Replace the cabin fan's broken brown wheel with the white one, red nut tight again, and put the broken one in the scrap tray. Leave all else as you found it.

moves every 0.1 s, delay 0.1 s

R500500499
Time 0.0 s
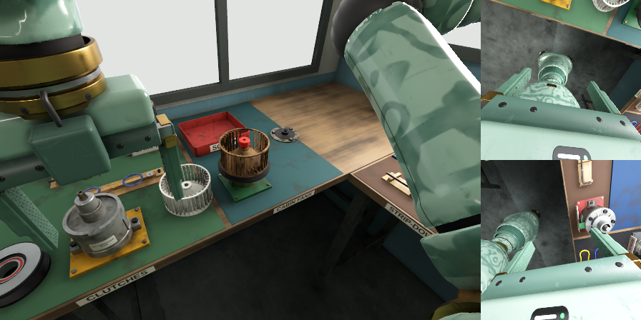C539 R616553326500600500586500551110e545512328 L473550287500600500586500551110e416494245

hold
R502499498500502499500
R504499497500504498500 L500499499
R507499494500507498500
R509499492500511497500
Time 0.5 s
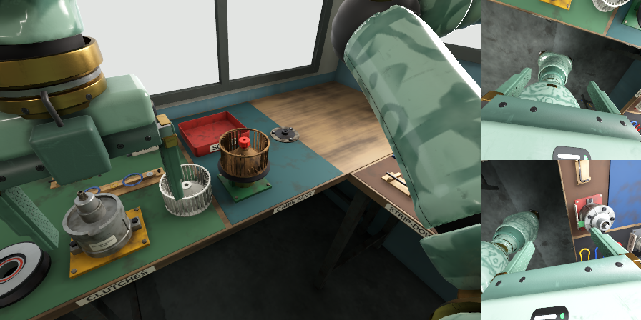C539 R617552325502600500589498546110e546514329 L473550287500600500586500551110e416494245

R511498490500514495500
R513497488500516493500
R516495486500519491500e511523508
R518492484501521489500e512525509
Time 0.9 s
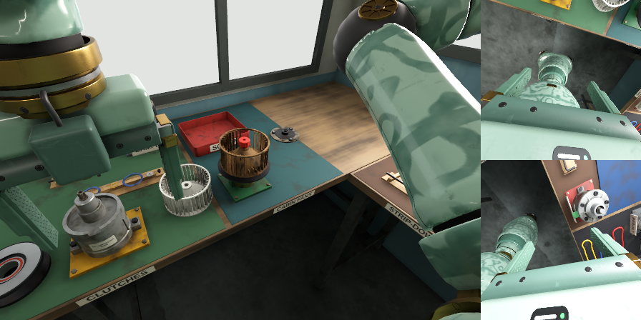C539 R624551319513599498597487520110e549520332 L473549287500600500586500550110e416494244

R519489482501523487500e515526508
R519486481502525485500e518528507
R519482480504526483500e519532507
R518477480505527480500
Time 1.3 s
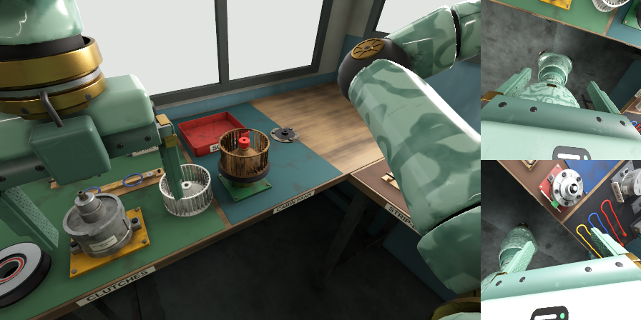C539 R630546313531595494594469489110e556532335 L473550287500600500586500550110e416494245

R516472481506527477500
R514466483507526473500
R510461485509524470500
R504455489511522467500e533536494
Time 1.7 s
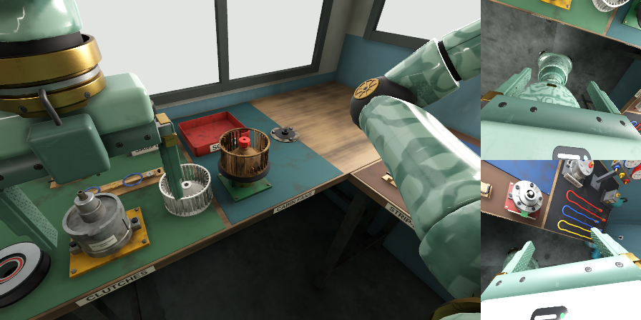C539 R636532305560579487566441453110e566546336 L473549287500600500586500551110e416494245

R498451495512519464500
R490449502512514461500
R481448509513509459500
R471450518513503458500
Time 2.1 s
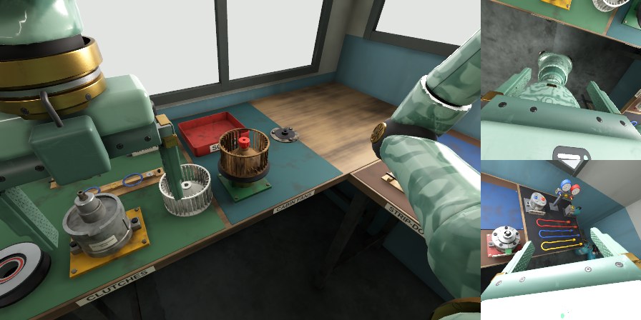C539 R632511306590539481516430431110e580560331 L473550287500600500586500550110e416494245

R462455528512497457500
R453464538509490457500
R444476546506483458500
R435492552502478459500
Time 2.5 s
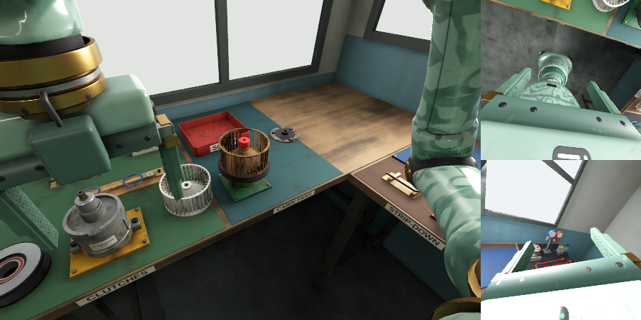C540 R610496324597474499483443420110e596568321 L473550287500600500586500551110e416494245

R437507544495487461500
R454509521488511464500
R469502501485533465500
R468498496486544464500e527492477
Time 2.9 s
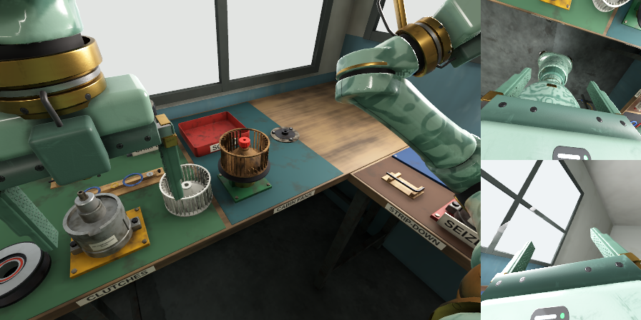C540 R593498332574433495447446434110e611568310 L473550287500600500586500551110e416494244

R455502499489546461500e522490480
R440507490497553463500e517487486
R435509467511559474500e507488496
R438514448527561489500e500493503
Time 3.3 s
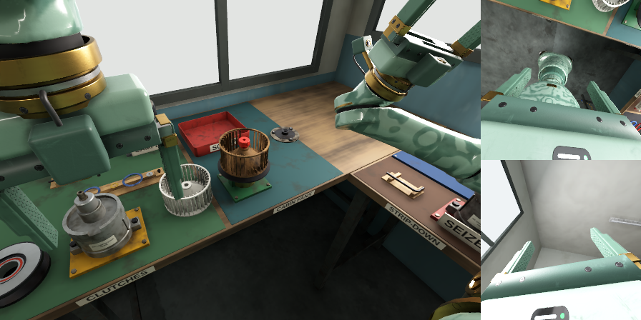C540 R570501326517409463402482498110e618563304 L473550287500600500586500551110e416494244

R441523445537558500500e496495507
R443536453544554507500e497494507
R445547465549550511500e496493507
R449555479553545515500e497493506
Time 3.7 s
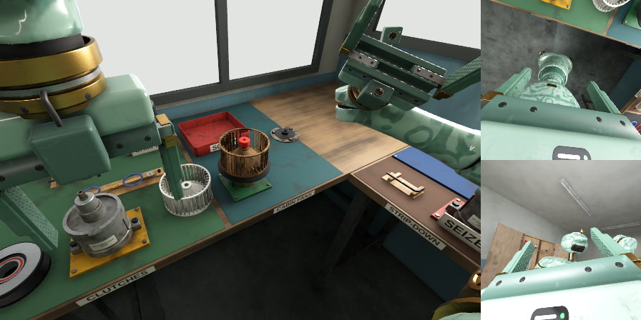C540 R543517307468450420432453556110e616561307 L473550287499600500586501551110e416494245

R453560493558539518500e497493506
R459563507561532520500e497492506
R469561515562521520500e496491507
R482553514558507517500e494490509
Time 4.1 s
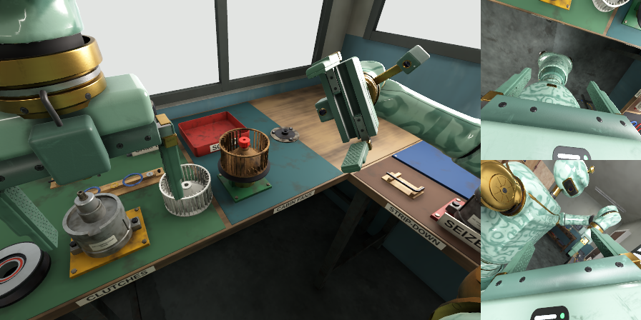C540 R528543310441507420470406514110e615559309 L473550287499600500586501551110e416494245

R493542510551495513500e494487510
R500535509545488509500e492487511
R505531511541485506500e492489510
R507528515537484505500e494487508
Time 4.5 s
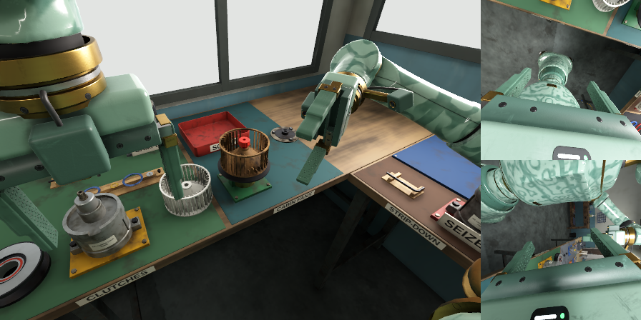C540 R528556314449545427483411457110e612554313 L473550287499600500586501551110e416494245

R509524518535483504500e495486507
R510520521532482502500e496486506
R511516523530482500500e495487506
R512512524528483499500e495487505
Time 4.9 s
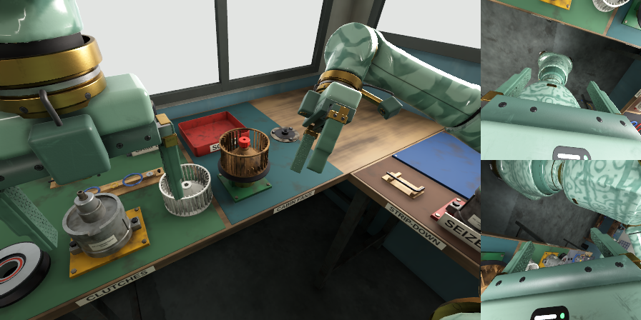C540 R532565322463574444502441419110e610548316 L473549287499600500586501551110e416494244

R513509524525483498500e496488504
R514506524523484497500e497488503
R514503524521485496500e498488502
R514500522519486495500e499488501
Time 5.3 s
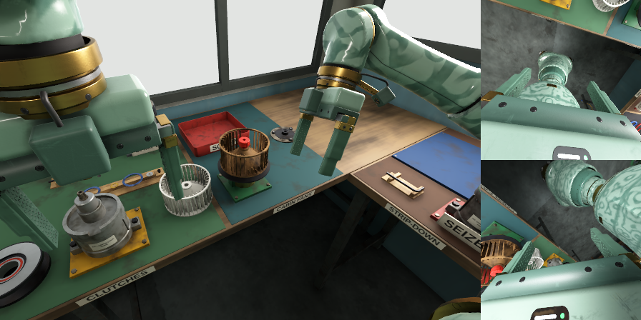C540 R538568334478592468523473407110e609544317 L473550287499600500586501550110e416494245

R514498521517486495500e500489500
R513497519515487495500e500491500
R512496518513489494500e500490500
R511495516511491494500
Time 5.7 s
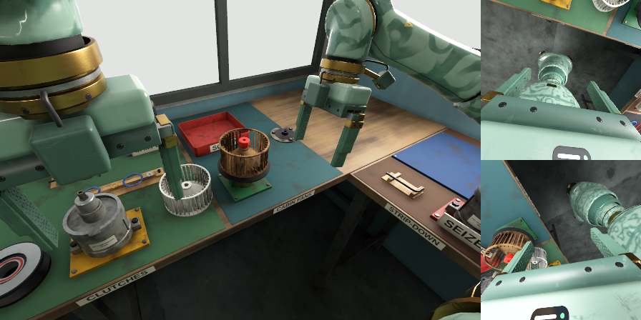C539 R543567341489598483537489408110e609539317 L473550287500600500586501550110e416494245

R511494514510492495500
R510495512509493496500
R509495510507494496500
R507495508505495496500
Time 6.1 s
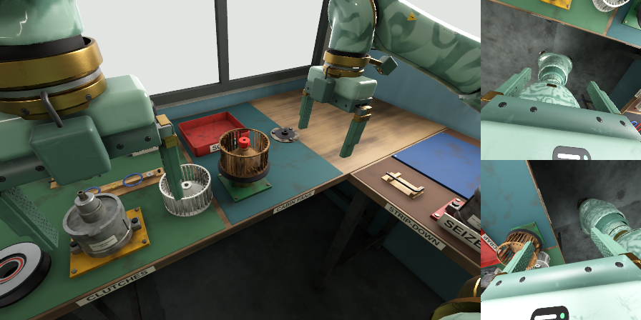C539 R547565346496600495546497411110e609537317 L473550287500600500586501550110e416494245

R505496506504496497500
R504497504504497498500
R503498502
hold
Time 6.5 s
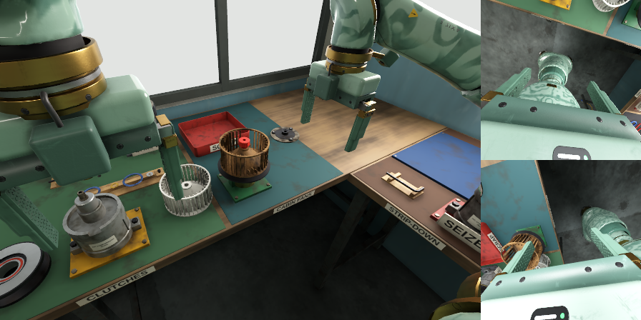C539 R549564349499600500550500413110e609536317 L473550287500600500586501551110e416494245

R500499500500500499500
hold
R500500499500500500500
hold
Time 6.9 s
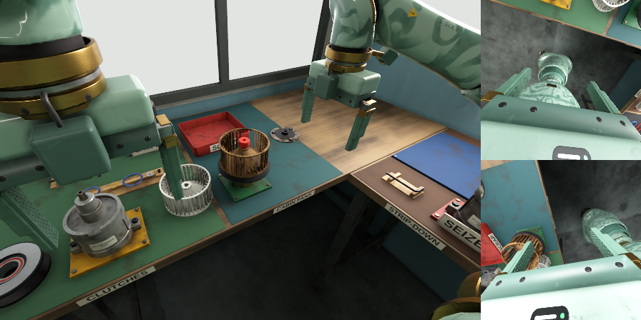C539 R549564349500600500550500413110e609536317 L473550287500600500586500551110e416494245

B501498501
B504492502
B509484505
B513477508
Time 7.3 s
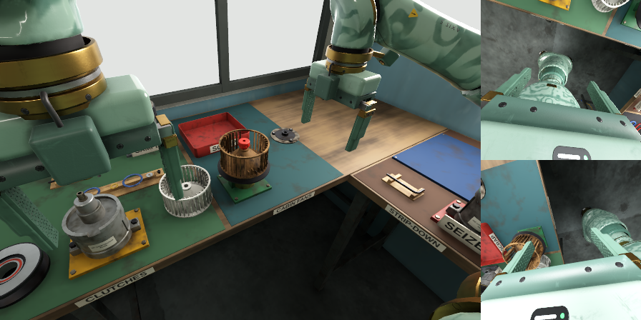C539 R549564349500600500550500413110e609536318 L473550287500600500586500550110e416494245

B517470510
B521463512
B524458514
B525455515
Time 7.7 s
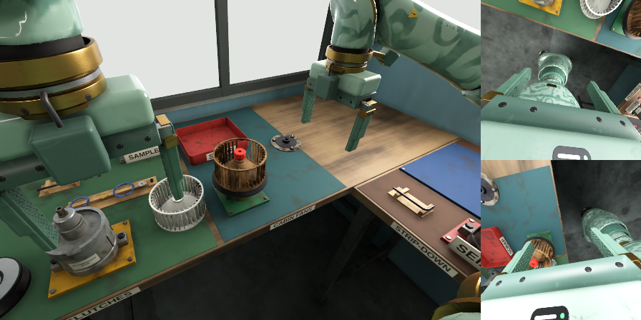C539 R549564349500600500550500413110e609536317 L473550287500600500586500550110e416494245

B527452515
B528451516
B528451516
B527453516
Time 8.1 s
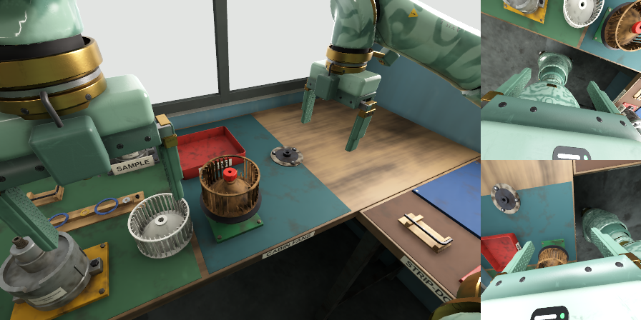C540 R549564349500600500550500413110e609536317 L473550287499600500586501551110e416494244

B525455515
B523459513
B520464511
B517471509
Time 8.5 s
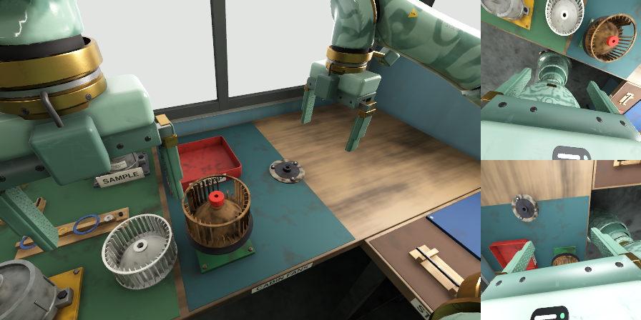C540 R549564349500600500550500413110e608536317 L473550287499600500586501551110e415494244

B512478507
R499498498 B508486505
B503493503
hold
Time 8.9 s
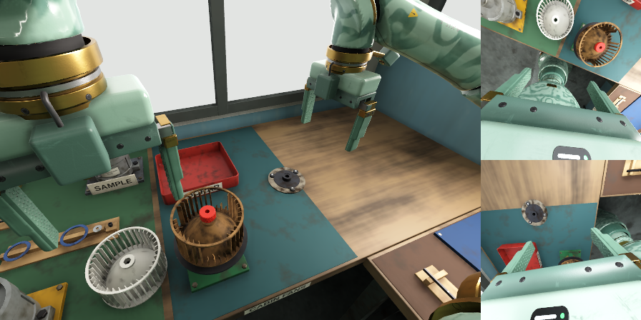C540 R549564349500600500550500413110e608536317 L473550287499600500586501551110e415494244

hold
hold
hold
L505507508500506500460
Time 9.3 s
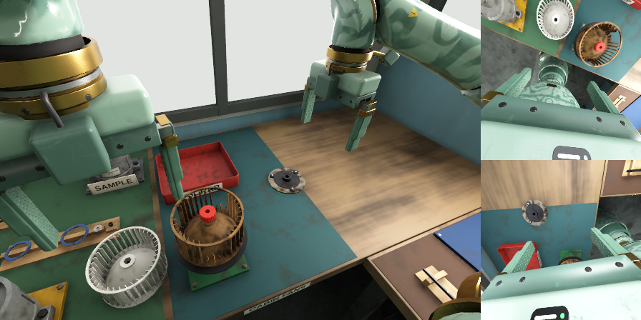C540 R549564349500600500550500413110e609536317 L473550288500600500587500550110e416494245

L511514516500512500460
L514519521500516500460
L515520523500518500500
L515521524501518500500
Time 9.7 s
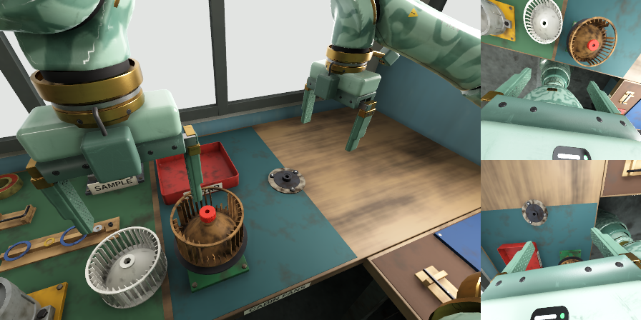C540 R549564349500600500550500413110e609536317 L478557295499600499595501531096e420501254

L516521524501518499460
L516521524501518499476
L516521524501519500500
L515521524501518500500
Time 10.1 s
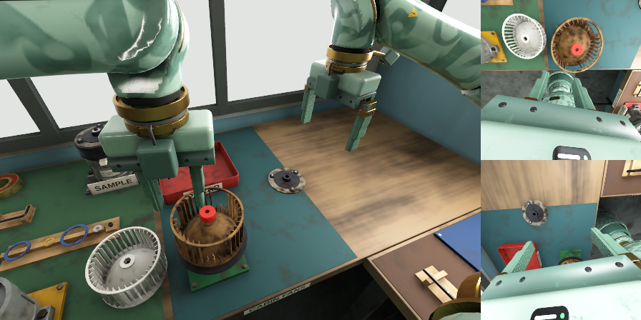C540 R549564349500600500550500413110e609536317 L485566306500600499600500505046e427512263

L515521523501518500500
L513517520501515500500
L510512515501515500500
L505506508501528499500
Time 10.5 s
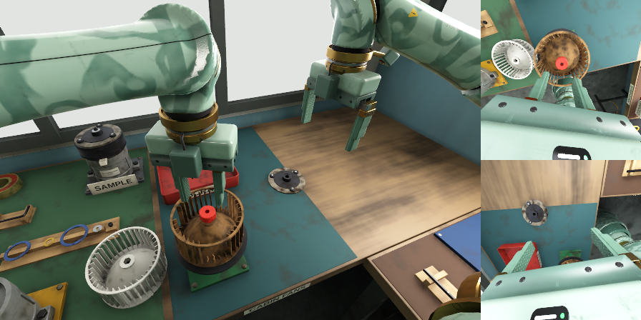C540 R549564349500600500550500413110e609536317 L490574314500600499597500478046e434521269

L502502502501543499500
L500500499501552500500e499525506
L500499499501554500500
L500500499500554500500
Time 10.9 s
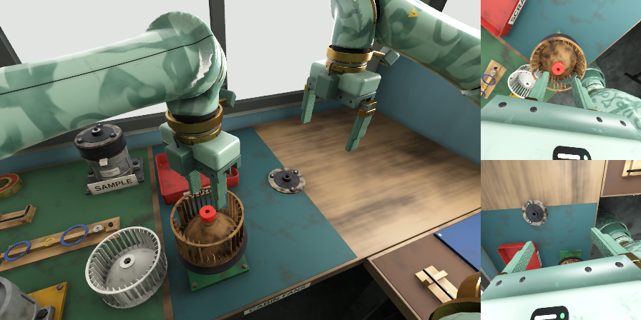C540 R549564349500600500550500413110e609536317 L491574315500600500564500424046e434530272

L500500499500554500500
L500500499501555500500e504522504
L500499499501554500500
L500499499501554500500e504513502
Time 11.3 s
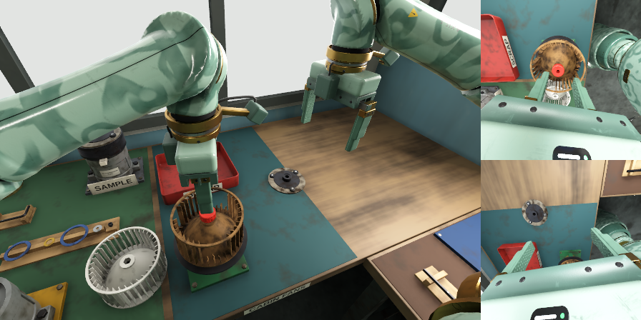C540 R549564349500600500550500413110e609536317 L490574315500600500492500400046e435539273

L500500500501554500500e502505501
L500500500501554500500e500501500
L500500499500554501500e501499500
L500499499500555501500e501498500
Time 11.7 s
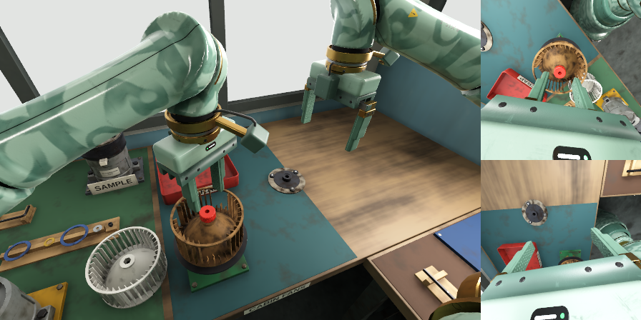C540 R549564349500600500550500413110e609536317 L490574315500600500418500443046e435540273

L501499499501554500500e500500500
L500500500501554499500e499501500
L500500500500554500500e499500499
L500500499500554500500e500499500
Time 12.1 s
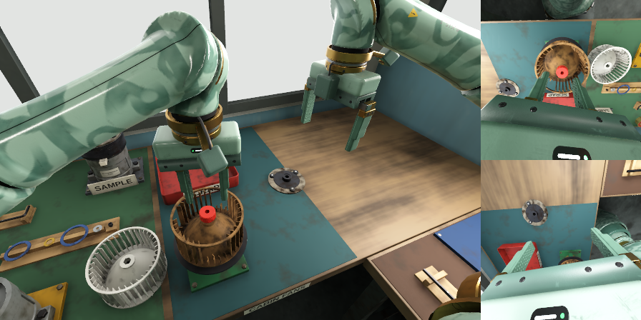C539 R549564349500600500550500413110e609536317 L490574315500600500400500508046e436540273

L500499499501555500500e499500500
L500499499501555500500e500502500
L500499500500554500500e501501500
L500500500500554500500e502501501
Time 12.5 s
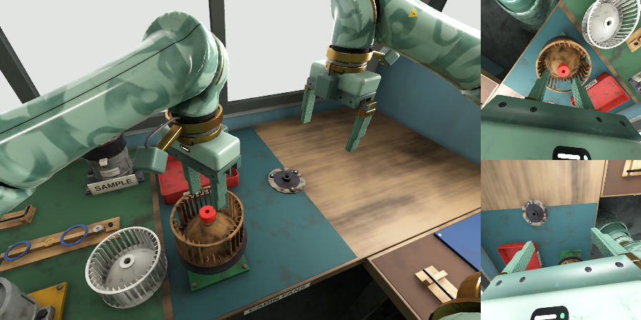C539 R549564349500600500550500413110e609536317 L491574315500600500435500576046e436540273

L500500499500555500500
L500499499500555500500
L500499499500551500500
L500500499500532500500
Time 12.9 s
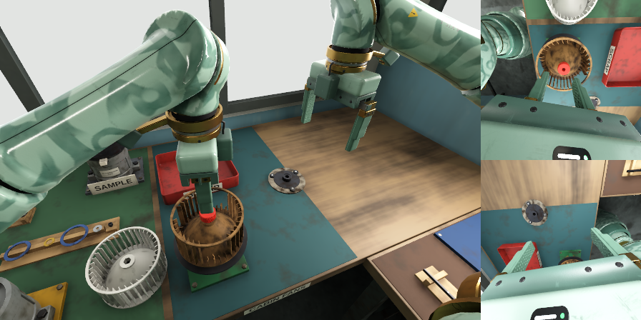C540 R549564349500600500550500413110e609536317 L490574315500600500513500599046e437545274

L500500499500512500500
hold
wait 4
L500499499
hold
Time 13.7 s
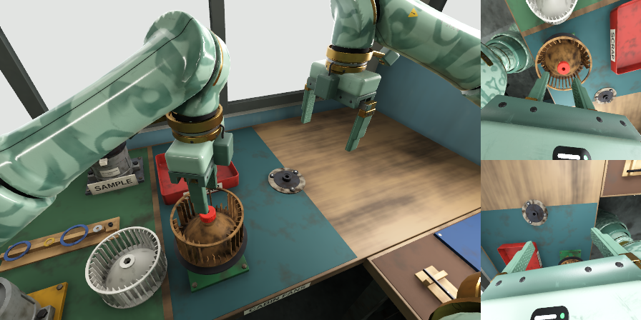C540 R549564349500600500550500413110e609536317 L490574315500600500517500599046e438546274

hold
hold
L499509501
L498520503501500500500
L497526503
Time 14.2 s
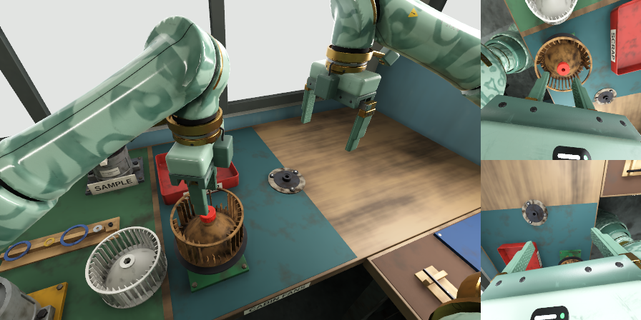C539 R549564349500600500550500413110e609536317 L490578315500600500517500599046e438549274

L498526502
L499523501
L500518500
L500510500
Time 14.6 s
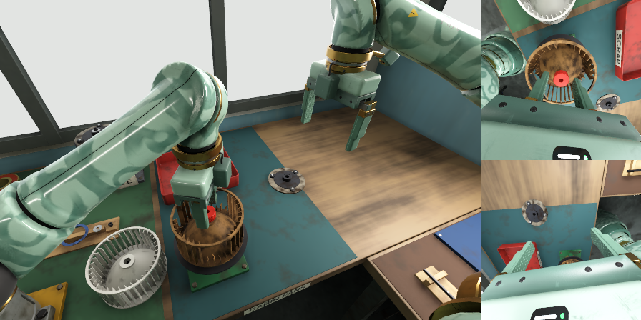C540 R549564349500600500550500413110e609536317 L489587316500600500517500599046e438558272

hold
hold
L500499499500501500460
L500499499500501500460
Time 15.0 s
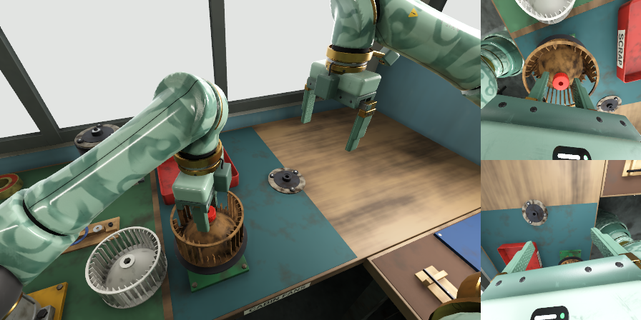C539 R549564349500600500550500413110e609536317 L489588316500600500517500599038e438559272

L500500499500500500463
hold
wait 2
L500500499500477500500
L500500499500455500500e494489501
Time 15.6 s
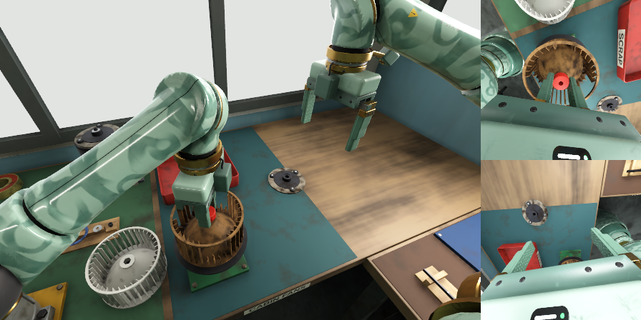C540 R549564349500600500550500413110e609536317 L489588316500600500507500600028e438558272

L500500499500443500500
L500500499500442499500
L500500499500442499500
L500500499500442500500
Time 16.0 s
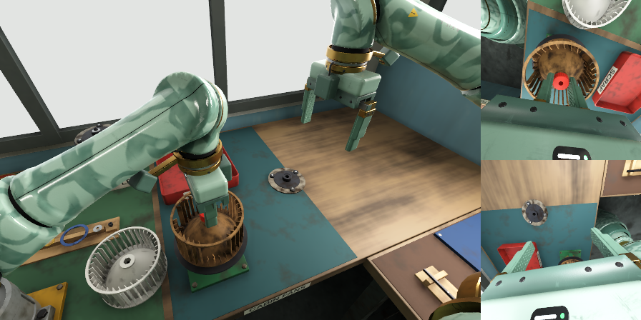C539 R549564349500600500550500413110e609536317 L489588316500600501440499580028e434551273

L500500499500443500500
L500500499499443500500
L500500499499443499500
L500500499500443499500
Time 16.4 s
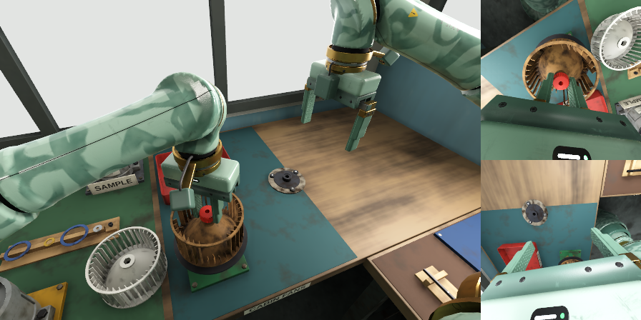C539 R549564349500600500550500413110e609536317 L489588316500600501400499501028e432542273

L500500499500443499500
L500500499500443499500
L500500499500443499500
L500500500500444499500
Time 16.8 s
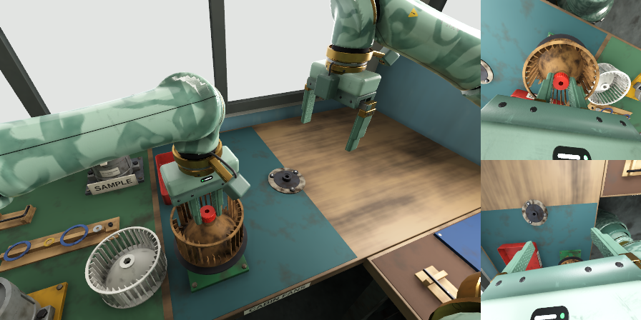C539 R549564349500600500550500413110e609536317 L489588316499600501431500427028e432533272

L500500500500444499500
L500500500500443499500
L500500500500443499500
L500500500500444499500
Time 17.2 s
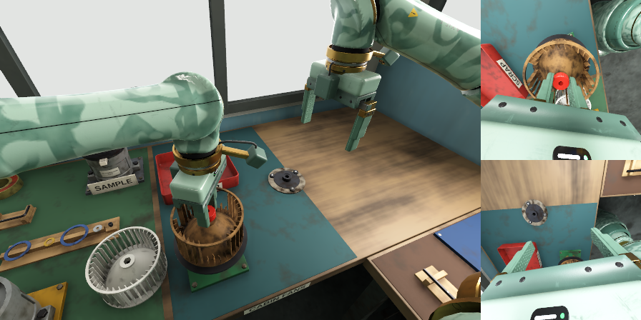C539 R549564349500600500550500413110e609536317 L489588316499600500506500400028e434524271

L500500500500444499500
L500500500500443499500
L500500500500443499500
L500500500500443499500e505492499
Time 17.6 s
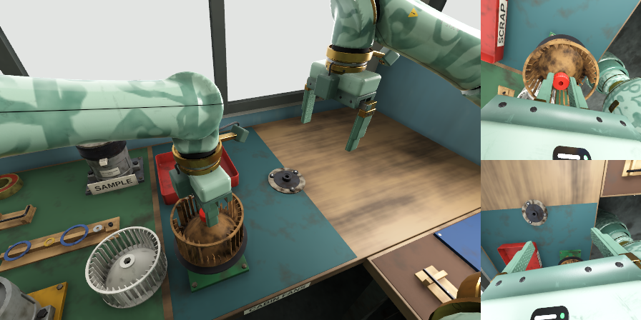C539 R549564349500600500550500413110e609536317 L489588316500600500570501428028e437516269

L500500501500444499500e500498499
L500500501500444499500e500500500
L500500501500443499500e500500500
L499500501500443499500e498501500
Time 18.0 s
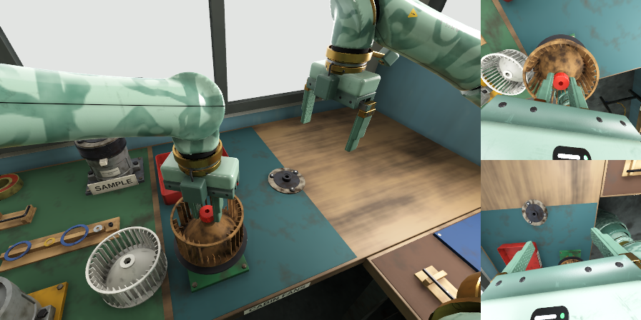C539 R549564349500600500550500413110e609536317 L489588316499600500600501501028e438515269

L499500501500443499500e498501500
L499500501500444499500e499500500
L499500501501444499500e499500500
L499500501501443499500
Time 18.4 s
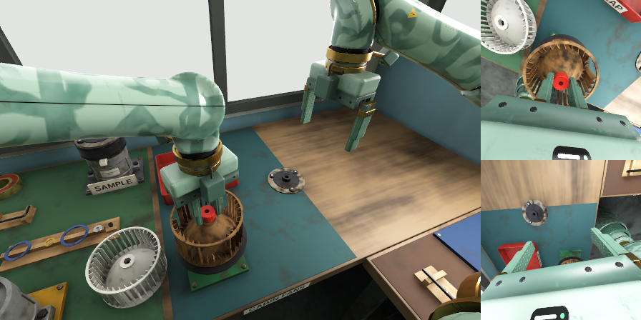C539 R549564349500600500550500413110e609536317 L489588316499600500568501574028e438515269

L499501500501443499500
L499501501501447499500
L499501501501466500500
L499501501501487500500
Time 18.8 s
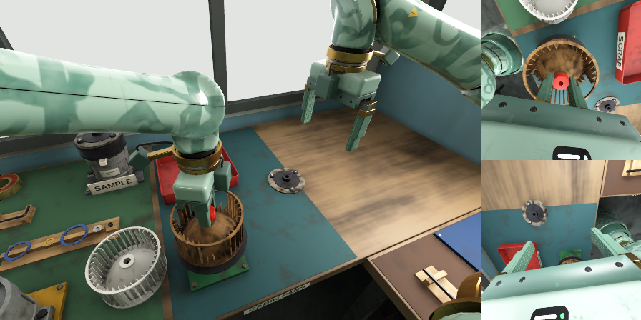C539 R549564349500600500550500413110e609536317 L489588316500600500497500600028e442509267

hold
hold
L499501501501501500510
L499501501501501500509
